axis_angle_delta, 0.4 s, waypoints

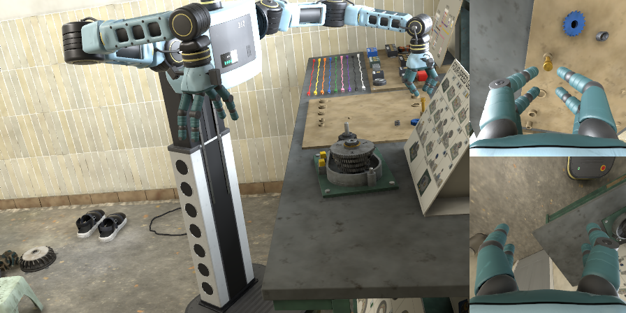R 388 -438 315, 0 0 -100, 0 100 0, 112, tips 19 -66 131, 19 66 131, -19 66 131, -19 -66 131. L 476 517 97, 0 0 -100, -72 -69 0, 27, tips 19 21 131, 19 -22 131, -19 -21 131, -19 21 131. Base. Camera 1171 -1222 677, -63 68 -37, 77 62 -16

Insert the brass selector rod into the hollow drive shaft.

right position: 0.0 0.0 0.0
left position: 0.0 0.0 -2.4; rotation: 0.16 0.02 0.99 0.5; thumb: 0.0 0.0 0.0; index: 0.0 0.0 0.0; middle: 0.0 0.0 0.0; ring: 0.0 0.0 0.0
base: 0.0 0.0 0.0
